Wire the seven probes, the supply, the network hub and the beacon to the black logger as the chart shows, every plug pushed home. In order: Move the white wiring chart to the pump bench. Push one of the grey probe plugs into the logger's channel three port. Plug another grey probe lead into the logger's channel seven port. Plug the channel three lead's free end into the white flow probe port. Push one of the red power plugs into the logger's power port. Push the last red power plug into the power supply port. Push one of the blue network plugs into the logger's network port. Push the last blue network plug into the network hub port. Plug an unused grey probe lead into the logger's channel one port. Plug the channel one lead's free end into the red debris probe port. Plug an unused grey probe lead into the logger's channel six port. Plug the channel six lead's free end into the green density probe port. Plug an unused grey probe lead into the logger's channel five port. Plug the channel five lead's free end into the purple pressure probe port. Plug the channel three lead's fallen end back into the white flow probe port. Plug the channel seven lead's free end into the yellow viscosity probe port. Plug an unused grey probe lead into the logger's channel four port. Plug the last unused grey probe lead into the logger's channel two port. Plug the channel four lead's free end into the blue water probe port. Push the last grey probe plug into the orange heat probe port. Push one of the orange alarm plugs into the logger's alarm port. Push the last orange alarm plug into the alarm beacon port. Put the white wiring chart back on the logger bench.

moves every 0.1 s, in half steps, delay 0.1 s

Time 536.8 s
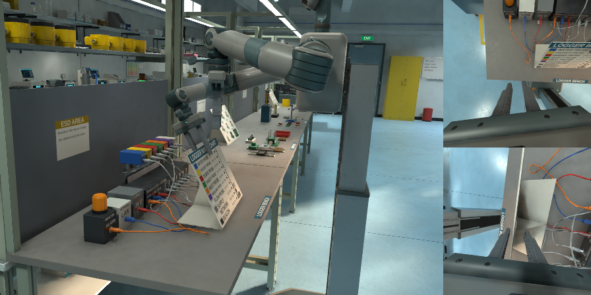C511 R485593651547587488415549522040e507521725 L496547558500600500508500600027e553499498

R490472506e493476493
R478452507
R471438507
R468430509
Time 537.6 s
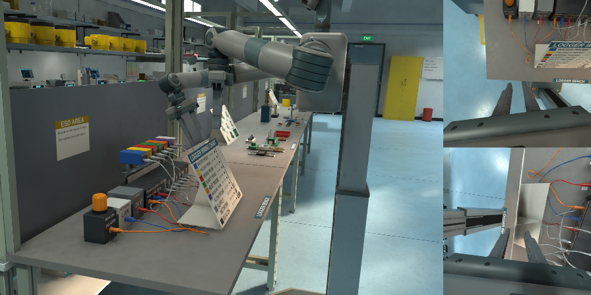C511 R477577653547588488415548522040e504510723 L496547558500600500508500600027e553499498

R496484505
hold
hold
hold
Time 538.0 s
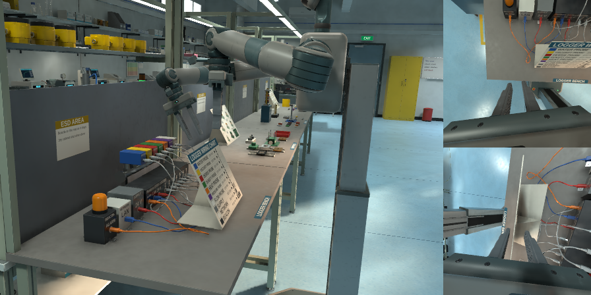C511 R475573654547588488415548522040e504508722 L496547558500600500508500600027e553499498

hold
hold
hold
R506498501
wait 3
R495482503
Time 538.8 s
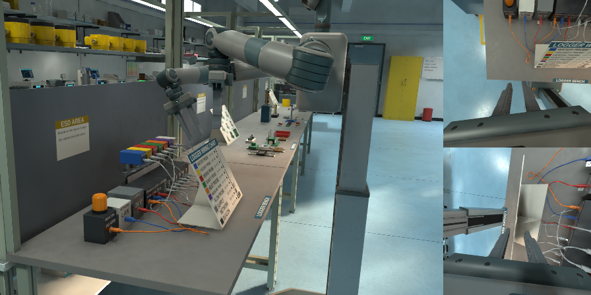C511 R475573654547588488415548522040e504508723 L496547558500600500508500600027e553499498

R488464510
R489446524500506504500e496466519
R500442540503512508500e500462557
R522446564503522512500e507464609
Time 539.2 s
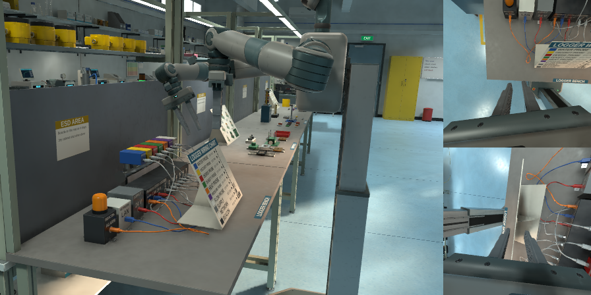C511 R473567656545588488415547524040e503505723 L496547558500600500508500600027e553499498

R544454584505530516500
R559460600507536519500
R568460611510540520500
R573460615512542519500
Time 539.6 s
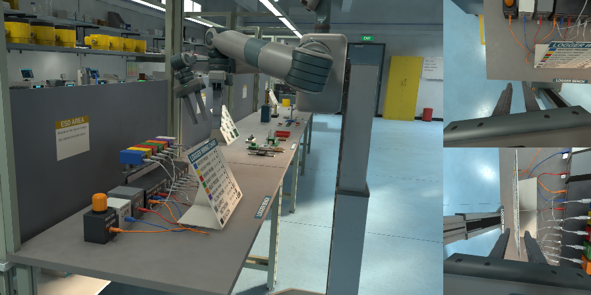C511 R480559671533593484416536541040e507499748 L496547559500600500508500600027e553499498

R574458617512542519500
R572458613512540516500e569452627
R567460606514538515500e569450608
R558468591512532511500
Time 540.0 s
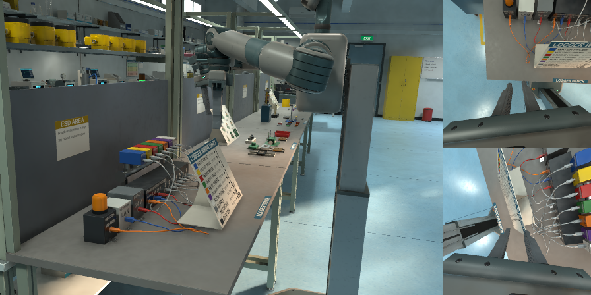C511 R492551691516597485426522564040e518492775 L496547558500600500508500600027e553499498

R544478569510524508500
R527486542507514503500
R513492520
R506496506502502499500
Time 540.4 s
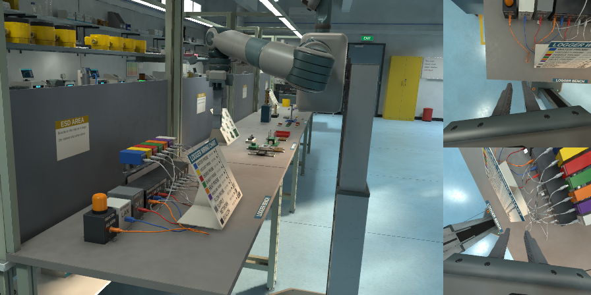C511 R499548703509599488435515575040e528486787 L496547559500600500508500600027e553499498

hold
hold
hold
hold
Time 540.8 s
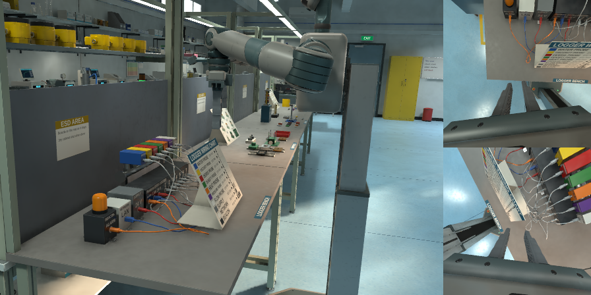C511 R499547703510599489436515575040e528486788 L496547558500600500508500600027e553499498

hold
hold
hold
hold
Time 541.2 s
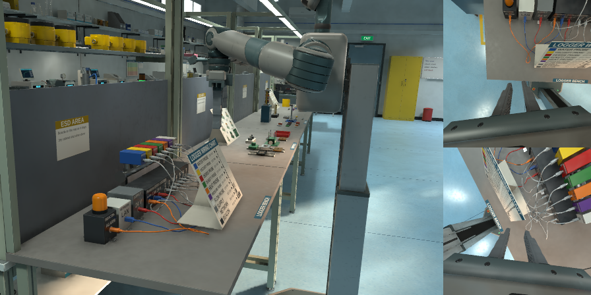C511 R499547703510599489435515575040e528486788 L496547558500600500508500600027e553499498

hold
hold
hold
hold
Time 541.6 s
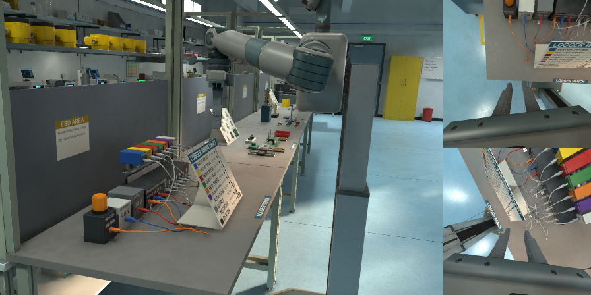C511 R499547703510599489435515575040e528486788 L496547558500600500508500600027e553499498

done
